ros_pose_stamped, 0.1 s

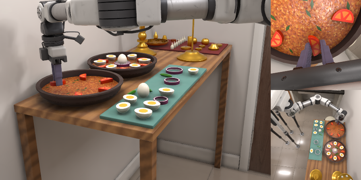R 848 131 74, -1 0 -100, -87 50 1, 21. Base. Camera 75 839 411, 52 -78 -35, -84 -54 -2
pose: {position: {x: 0.8477, y: 0.1307, z: 0.0739}, orientation: {x: 0.502, y: -0.865, z: -0.002, w: 0.003}}
gripper: {position: 0.0214}
base: {forward: 0.0000, left: 0.0000, turn_left: 0.000}

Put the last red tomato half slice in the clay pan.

pose: {position: {x: 0.8589, y: 0.1438, z: 0.0649}, orientation: {x: 0.558, y: -0.830, z: -0.002, w: 0.003}}
gripper: {position: 0.0204}
